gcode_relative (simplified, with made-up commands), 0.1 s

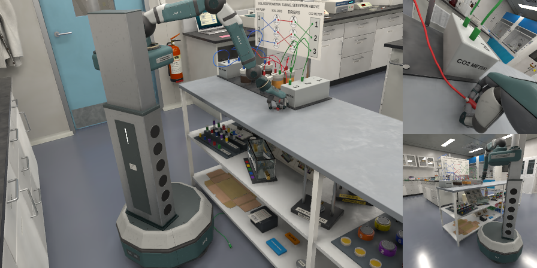R 366 -531 796, 7 3 -100, 38 -93 0, 4, tips 18 33 107, 18 60 108, 7 44 74. Base. Camera -1047 -1131 1437, 71 55 -44, 58 -81 -8

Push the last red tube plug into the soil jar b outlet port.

G91 G1 X0.0 Y0.0 Z0.0 A0.0 B0.0 C0.0 S2.1
M100 (thumb) -0.3 -1.4 -0.6
